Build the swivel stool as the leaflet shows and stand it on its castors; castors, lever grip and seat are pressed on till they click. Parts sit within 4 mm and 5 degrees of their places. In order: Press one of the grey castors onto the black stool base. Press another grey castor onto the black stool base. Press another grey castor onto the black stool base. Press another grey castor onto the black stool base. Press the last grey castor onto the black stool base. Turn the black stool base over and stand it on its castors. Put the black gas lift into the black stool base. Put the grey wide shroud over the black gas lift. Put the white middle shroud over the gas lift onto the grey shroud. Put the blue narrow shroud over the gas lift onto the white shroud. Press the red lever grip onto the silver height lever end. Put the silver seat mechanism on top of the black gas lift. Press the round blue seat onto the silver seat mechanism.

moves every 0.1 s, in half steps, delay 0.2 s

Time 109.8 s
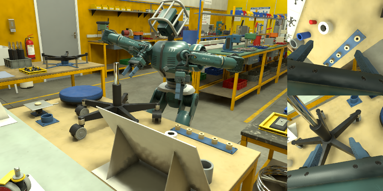C518 R472573586446571455442508581071e435522651 L544591518489594468529534589110e623551551

R424498579509496478500
R421504576509496478500
R417510571508496480500
R413514566508496480500
R411520561509496482500
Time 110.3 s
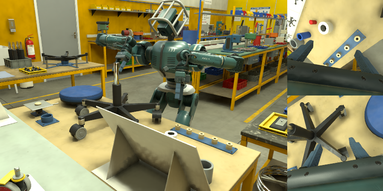C518 R453573607464583458440514579071e422534690 L544591518489594468529534589110e623551551

R410524557509496482500
R408530551509496482500
R408534545509496482500
R407542537509496482500
R411546531507496483500
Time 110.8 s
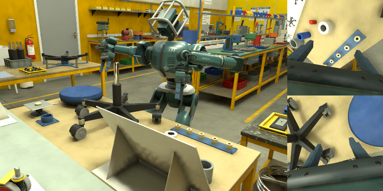C518 R429579622481591462440520577071e425548716 L544591518489594468529534589110e623551551

R425542522505496485500
R444532515505498490500
R468518507
hold
hold
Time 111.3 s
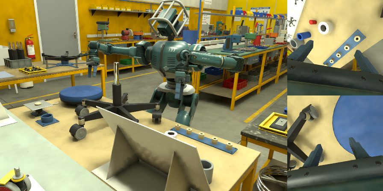C518 R410589628495594466440524576071e427551719 L544591518489594468529534589110e623551551

R500498500500500500500
hold
R500500500
hold
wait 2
R502502499
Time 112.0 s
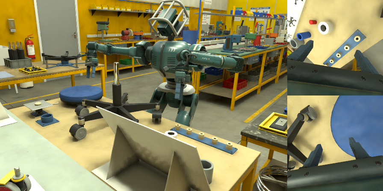C518 R409589628495594466440524576071e427551719 L544591518489594468529534589110e623551551

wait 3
B500501499
B500505497
B501511495
B502516492
B502521489
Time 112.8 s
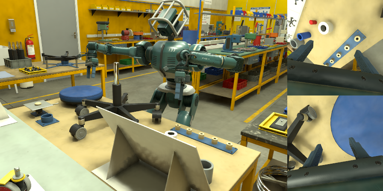C518 R410589629495594466440524577071e429551719 L544591517489594468530534589110e624551549

B503526487
B503530485
B503533484
B503535483
B504537482
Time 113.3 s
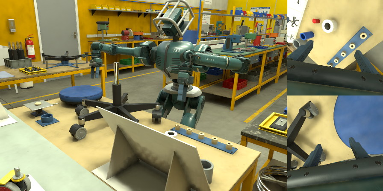C518 R419589626493594467444524579071e443551716 L548591509487594468534534588110e629551537

B504537481
B504537481
B504535482
B504533484
B503530485
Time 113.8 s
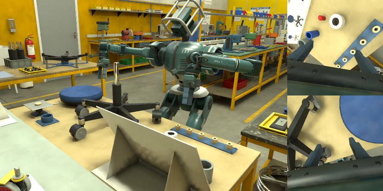C518 R431589623491594467449524583071e461551711 L552591497485594469540534585110e635551519

B502526487
B502521489
B502516492
B501511494
B500506497
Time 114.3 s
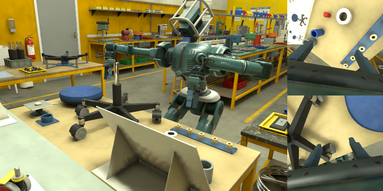C518 R440589620489594468454524585071e473551706 L555591488484594470544534583110e638551507

hold
hold
R499500498492500503500 L500504489495508498480
R499498496483500506500 L503510478490518497500
R498496494472500510500 L507516466485530495500
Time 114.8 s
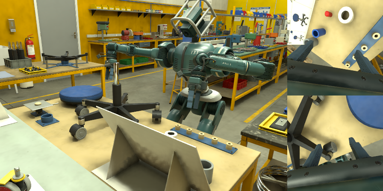C518 R442589619489594467454524585071e475551707 L555591487484594470545534582110e639551506

R497496492464498513500 L508520455478538491500
R499496490456498513500 L507524447473546488500
R498494488454498514500 L506528439470552487500
R499492490456500513500 L509530435469552483500
R498494494464500513500 L509528435466552482500
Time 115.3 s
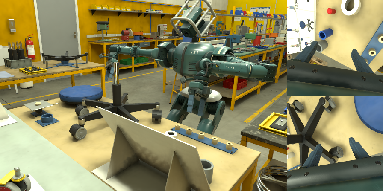C518 R441588617480578440450545574071e486555718 L557596476479589459571543556090e644554507

R499496496474500509500 L509528435466550480500
R499496496481498507500 L509528435465550478500
R499498498 L510528437464548476500
R500500500496500501500 L510526437462546475500
L508526438462544475500
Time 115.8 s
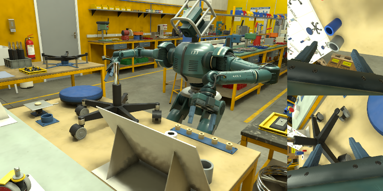C518 R440587616474558422445558561071e492557723 L559604458471579446593537504090e648556509

L509526440464542475500e500502500
Re499506498 L509524446466536476500
L506518456472530480500
L504514469480520486500
L504508480486512490500
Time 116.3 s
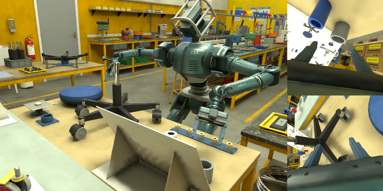C518 R440587616474557422445558561071e493558723 L561611443465567434591509460090e648558509

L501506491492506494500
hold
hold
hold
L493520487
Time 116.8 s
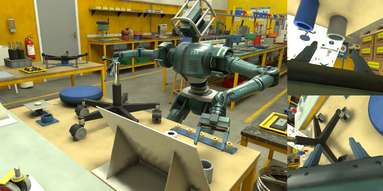C518 R440587616474557422445558561071e493558723 L562612439463563431588500452090e648559509

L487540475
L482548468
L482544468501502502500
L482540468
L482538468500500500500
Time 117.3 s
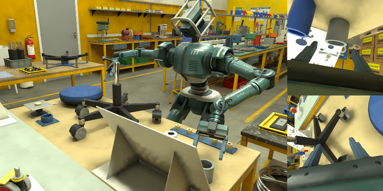C518 R440587616474557422445558561071e493558723 L558621433463563432588500452090e640562507

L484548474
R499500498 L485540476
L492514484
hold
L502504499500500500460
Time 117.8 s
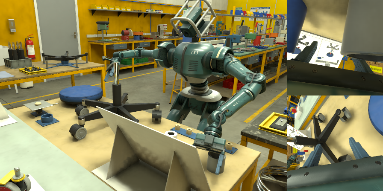C518 R440587616474557422445558561071e493558723 L554629426462563432588500452090e631566506

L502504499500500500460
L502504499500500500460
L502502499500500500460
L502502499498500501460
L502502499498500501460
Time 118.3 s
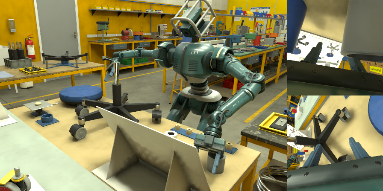C518 R440587616474557422445558561071e493558723 L554629426462564433588501452057e631566506

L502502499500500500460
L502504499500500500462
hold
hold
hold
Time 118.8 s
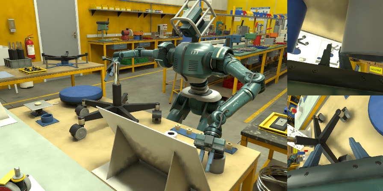C518 R440587616474557422445558561071e493558723 L555629426463563432588501452012e631566506

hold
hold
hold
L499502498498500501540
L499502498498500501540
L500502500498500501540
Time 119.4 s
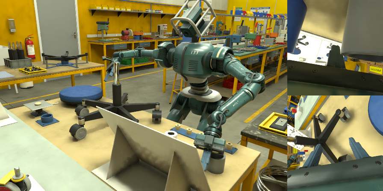C518 R440587616474557422445558561071e493558723 L555629426463564432588501452000e631566506

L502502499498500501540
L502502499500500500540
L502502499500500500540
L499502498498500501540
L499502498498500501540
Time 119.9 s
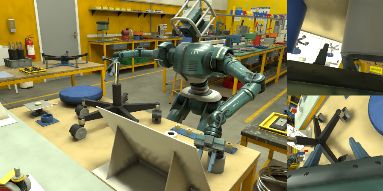C518 R440587616474557422445558561071e493558723 L555629426463564433588500452044e631566506

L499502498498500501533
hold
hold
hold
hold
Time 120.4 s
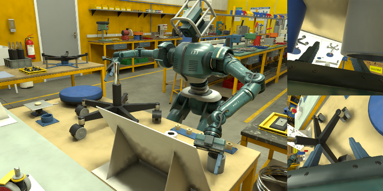C518 R440587616474557422445558561071e493558723 L555629426463563432588500452089e631566506

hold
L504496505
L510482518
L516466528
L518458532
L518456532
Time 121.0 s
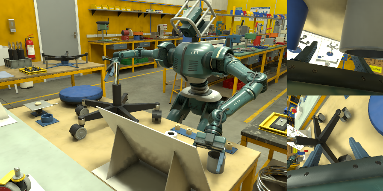C518 R440587616474557422445558561071e493558723 L557626430463563432588500452090e636565506

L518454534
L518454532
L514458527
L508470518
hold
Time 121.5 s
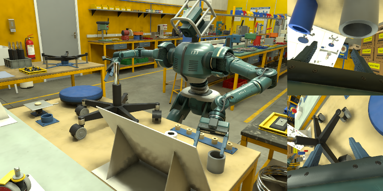C518 R440587616474557422445558561071e493558723 L561614438463563432588500452090e647560509

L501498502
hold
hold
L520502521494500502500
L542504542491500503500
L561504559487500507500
